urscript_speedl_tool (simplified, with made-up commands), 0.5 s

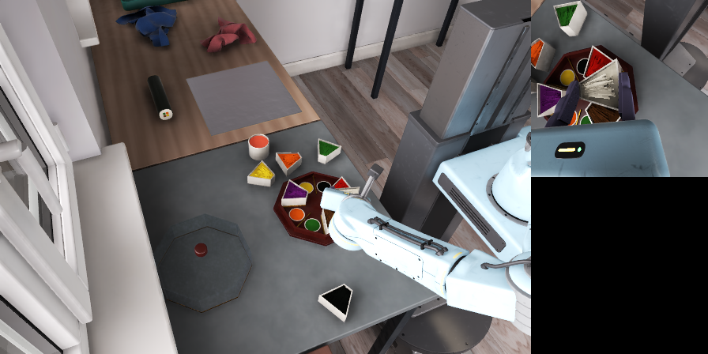R 225 785 605, 25 57 78, 95 0 -30, 57. Base. Camera 865, 0 76 65, 100 -1 0

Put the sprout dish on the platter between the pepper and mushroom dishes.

speedl(in_tool([-0.048, 0.001, 0.034, -0.01, 0.00, 0.00]), a=5)
rq_move(77)
set_base([0.000, 0.000, 0.000])
